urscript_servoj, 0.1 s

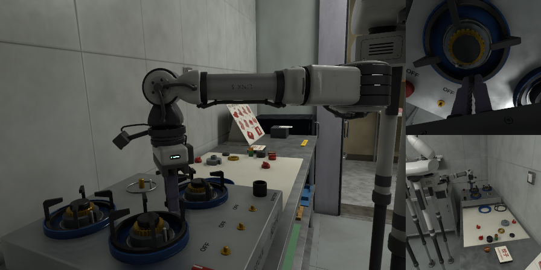R joints -95 97 90 72 84 92 -23, 567 528 155, 0 0 -100, 71 -71 0, 7. Torso joints 685. Base. Camera 293 923 372, 44 -88 -18, -90 -44 -5
servoj([-1.6528, 1.6944, 1.5661, 1.2649, 1.4578, 1.6087, -0.3985])
rq_move(240)
set_torso([0.685])
set_base([0.000, 0.000, 0.0000])

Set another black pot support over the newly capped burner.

servoj([-1.6592, 1.6877, 1.5689, 1.2768, 1.4645, 1.5959, -0.4035])
rq_move(254)
